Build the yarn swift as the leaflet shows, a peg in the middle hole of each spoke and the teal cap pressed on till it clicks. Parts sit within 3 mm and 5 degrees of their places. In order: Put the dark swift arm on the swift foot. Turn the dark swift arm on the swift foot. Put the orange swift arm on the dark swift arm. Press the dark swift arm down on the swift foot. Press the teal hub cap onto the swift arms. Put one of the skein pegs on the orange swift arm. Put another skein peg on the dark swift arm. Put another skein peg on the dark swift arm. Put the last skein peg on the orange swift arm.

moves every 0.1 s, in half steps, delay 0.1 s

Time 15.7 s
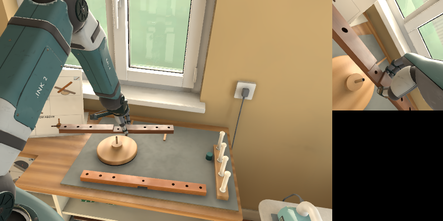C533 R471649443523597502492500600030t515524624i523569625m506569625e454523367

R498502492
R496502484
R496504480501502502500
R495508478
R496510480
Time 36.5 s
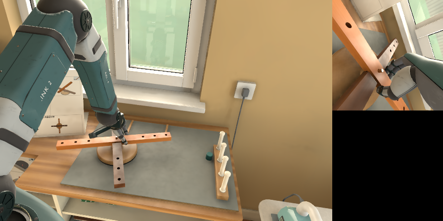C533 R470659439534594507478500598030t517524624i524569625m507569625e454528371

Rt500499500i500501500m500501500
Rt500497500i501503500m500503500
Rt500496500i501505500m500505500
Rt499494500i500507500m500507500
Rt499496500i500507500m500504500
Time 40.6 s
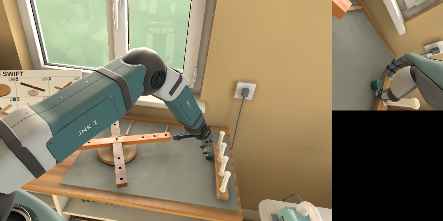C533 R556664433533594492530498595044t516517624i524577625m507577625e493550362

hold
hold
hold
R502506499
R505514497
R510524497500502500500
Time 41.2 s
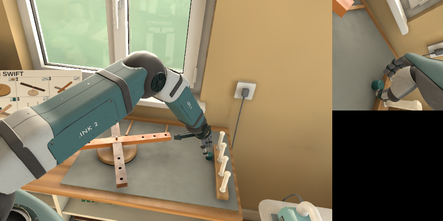C533 R557665434533594490528500596044t516517624i524577625m507577625e493552363

R511530496
R510528497500502500500
R506518499
R502508499
hold
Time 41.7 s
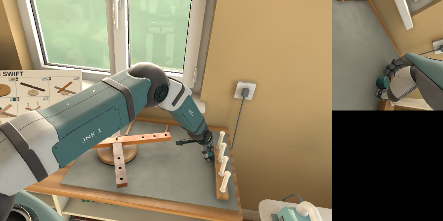C533 R559671433533594490530500595044t516517624i524577625m507577625e495558363

hold
Rt500505500i500495500m500495500
hold
Ri500495500m500495500
Rt500504500i500495500m500495500
Ri500495500m500495500
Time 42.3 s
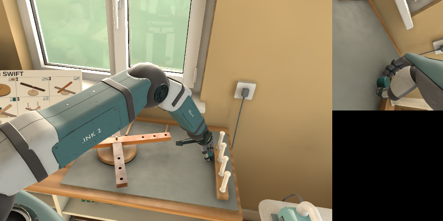C533 R559671433533594490530500595035t516521624i524572625m507572625e495558363

Rt499503500i500495500m500495500
Rt499504500i500495500m500495500
Ri500495500m500495500
Rt500504500i500495500m500495500
Rt500499500i500495500m499500500
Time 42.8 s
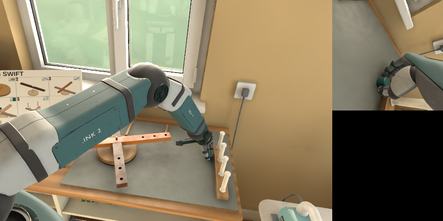C533 R559671433533594490530500595024t515525624i524564626m507565626e495558363

Ri500494500
Rt501508499i499497499m499496499
Rt502519495i499494497m500491497
Rt502520495m500491497
Rt502520494i499492497m500491496
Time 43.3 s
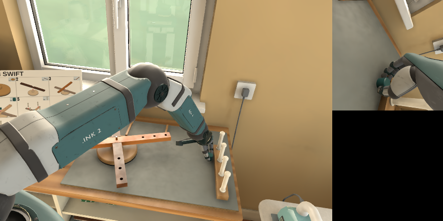C533 R559671433533594490530500595021t515526625i524560625m506563626e495558363

R500494500t502520494m499490496
R500486500
R500474500
R500466500
R500470500
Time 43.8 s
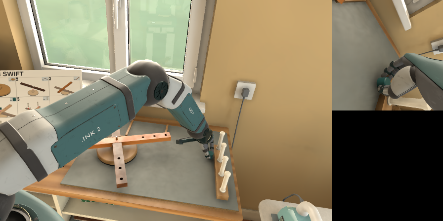C533 R559668433533594490530500595019t516528624i524560625m505564625e495556363

R500480500
hold
R500498500
hold
hold
R491496500
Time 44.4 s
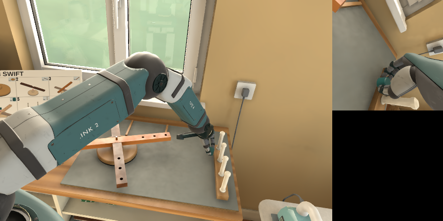C533 R559664433533594490530500595019t516528624i524560625m505564625e494552362

R479490500500498500500
R462480501500496500500t500519494m500489495
R445472501500494500500
R427464500500490500500
R410458499500488500500
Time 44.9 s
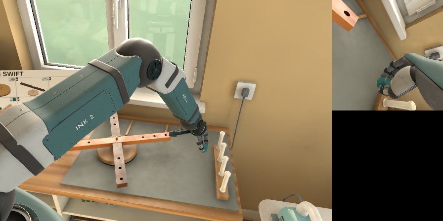C533 R549659433533594492526499597019t515528624i524560625m506563625e491546362

R401458498500486500500t501521493i498492497m500488495
R394462499500486500500t501523492i498490496m500487494
R393470500498484501500t502526491i498489496m500486494
R392478503498484501500t502527490m500485493
R390486504500482500500
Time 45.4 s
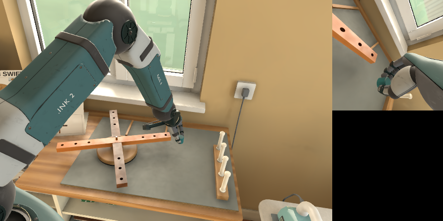C533 R523649433535594496513499599018t515528624i524559625m506563625e478529361

R387492503500482500500
R386496504501482502500
R387498506501480502500
R387500506500478500500
R385502507498478501500
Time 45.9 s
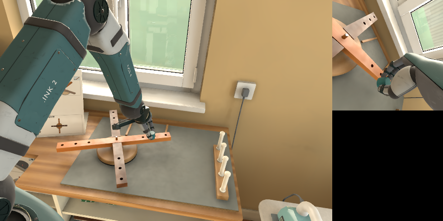C533 R493647434535594504495498600018t515528624i524560625m507564625e465521362

R389500509500478500500
R392500512501480502500
R406500509501482502500
R422500509500484500500
R446500505500490500500
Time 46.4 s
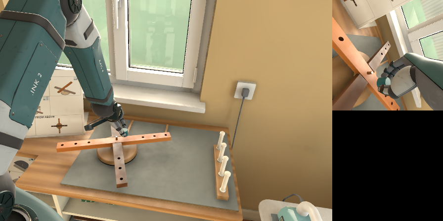C533 R467647436534593510477498597018t515528624i524560625m507564625e452519364

R467500502501494502500
R482500501
hold
R498500501
hold
hold
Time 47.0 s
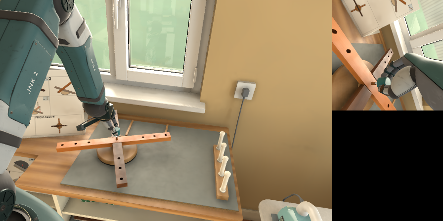C533 R460648437533594512473498596018t515528624i524560625m507564625e449519365

R499506498497498499500
R499512498
R499518498
R499520498
R500520500
R500518500
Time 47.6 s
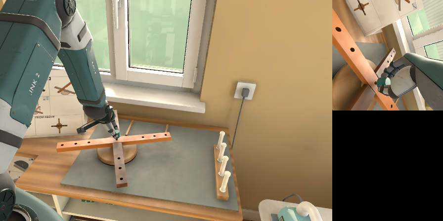C533 R460651436533594511472499596018t515528624i524560625m507564625e449521367

R500520500
R501518502
R503516501
R502516499
R502516499
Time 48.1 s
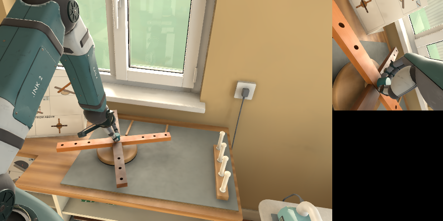C533 R460655437534594511472499596018t515528624i524559625m507563625e449524369

hold
hold
R502508499
R502502499t503527490i498491497
R499498498
R499494498
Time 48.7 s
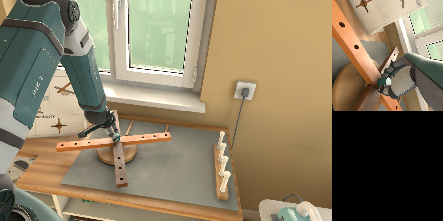C533 R460655437534594511472499596018t515528624i524559624m507563625e449524369

hold
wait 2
Rt501514496i499495498m499492497
R500500500t500501500i500499500m500499500
Rt500498500i500502500m500502500
Rt500496500i500504500m500504500
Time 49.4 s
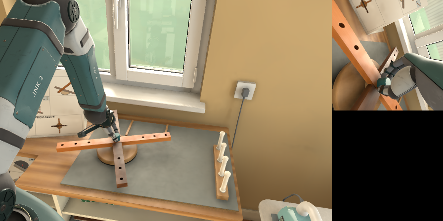C533 R460655437533594511472499596021t515526624i525560625m506564625e449524369

Rt500491500i500512500m500511500
Rt500489500i500516501m500513500
Rt500494500i499512501m500508500
hold
Rt500501500
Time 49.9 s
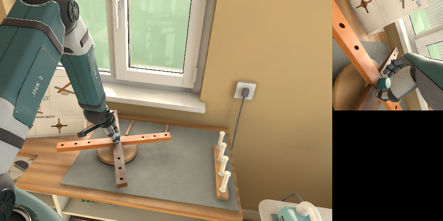C533 R460655437533594511472499596045t515516624i524575626m507577625e449524369

R502496499
R502488499
R504478500500502500500t500506500i500494500m500495500
R515464498504506503500t500505500
R529462495509514504500t500505500m500495500
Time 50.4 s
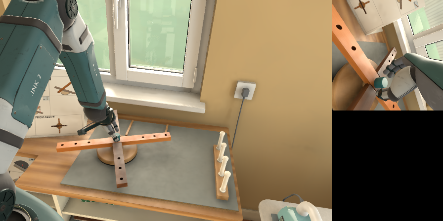C533 R462650437533594511474498596037t515521624i524572626m507573625e449521366

R544474492516520507500t500505499i500497499m500497499
R555486492519524510500t500501500i500500499m500499500
R565492489521526509500i500501500
R569494484523526508500t500499500
R572494481524526507500
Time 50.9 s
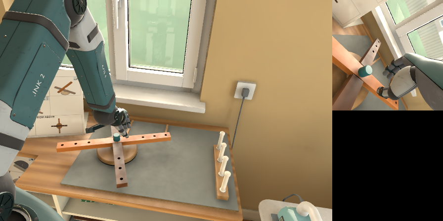C533 R474646435529594520494481598032t515523624i524570625m507571625e455519364

R578494480524526505500
R585494476523526503500
R593492469523528503500
R599490463519530505500
R601490460515528506500
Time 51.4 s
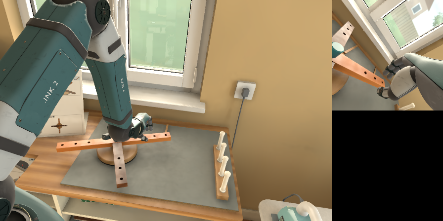C533 R496644429531590532519462590033t515523624i524571625m507571625e466522363

R601490455509528504500
R599490452506526506500
R597490448504526507500
R597488444504528507500
R594488439504528507500
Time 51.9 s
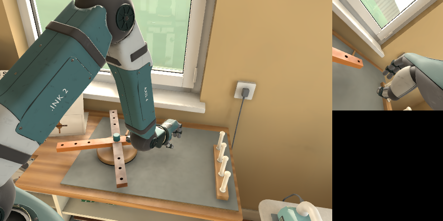C533 R521641417533589530543457579033t515523624i524571625m507571625e478522356

R590490436504526507500
R588490433505526504500
R586488429505526504500
R583488424506526506500
R580490426504526507500
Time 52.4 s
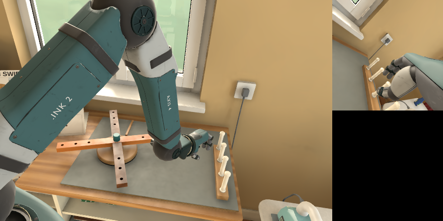C533 R544638400534590526564457564033t515523624i524571625m507571625e487520346

R576496430498524513500
R567504444493520520500
R553508468487514526500
R537512489482506529500
R528512501480502530500
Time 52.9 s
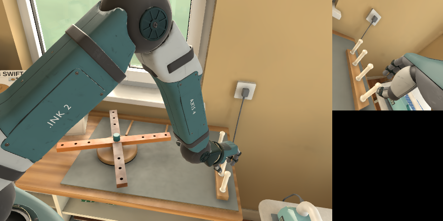C533 R561639386522596515580473553033t515523624i524571625m507571625e493519337

R519512505482500526500
R516512507485500522500
R510510506489500517500
R507506505492500511500
R504504503495500507500
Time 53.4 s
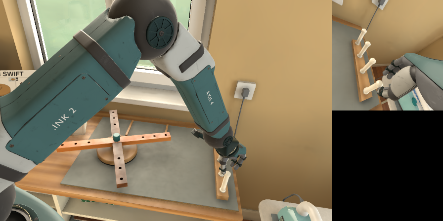C533 R564642387502600501584498555033t515523624i524571625m507571625e495521337

hold
hold
hold
R500504500
R500514500
R500526500
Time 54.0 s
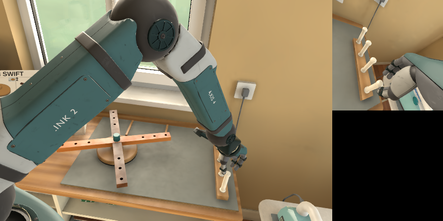C533 R564643387499600500584501555033t515523624i524571625m507571625e496522338

R500536500t500504500i500495500m500495500
R500542500502500499500
R500540500
R500530500t500502500
R500518500t500503499i500498499m500498499
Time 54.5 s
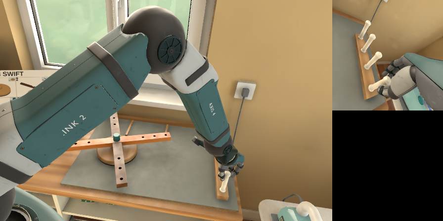C533 R564652388500600500584500555025t515527624i524566625m507566625e499528340

R500508500t499500500i500499500m500499500
Rt500502500i500498500m500498500
hold
Rt500502501i500496500m500496500
Rt500503500i500495500m500495500
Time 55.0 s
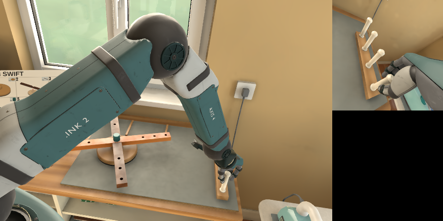C533 R564655388500600500584500555020t515529624i524564625m506564625e500530341

Rt500504500i500495500m500495500
Rt500505500i500495500m500495500
Ri500495500m500495500
Rt500499500i500495500m500498500
Rt500503499i500499499m500499499
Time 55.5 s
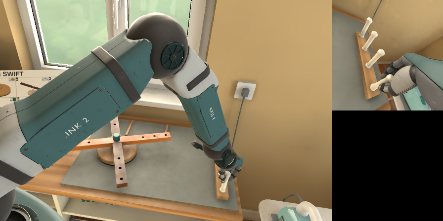C533 R565655388500600500584500555010t515532625i524557626m507557626e500530341

Rt500505498
R500500500t500508498i499499499m500498499
R500492500
R500482500t500505499i499496499m500497499
R500470500
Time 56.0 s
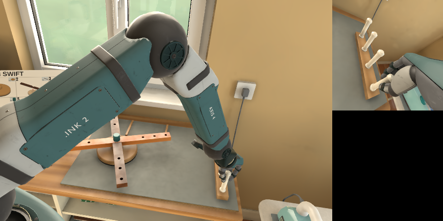C533 R565654388500600500584500555009t515534624i524558626m507558625e500530341

R500460500
R500466500
R500476500
R500488500
hold
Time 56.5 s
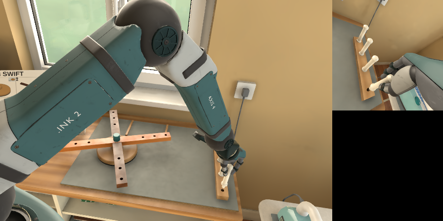C533 R565646388500600500584500555009t515533624i524557625m507558625e497524339

hold
hold
R492498502500498500500
R479496507500496500500
R460492515500494500500
R444488522500490500500
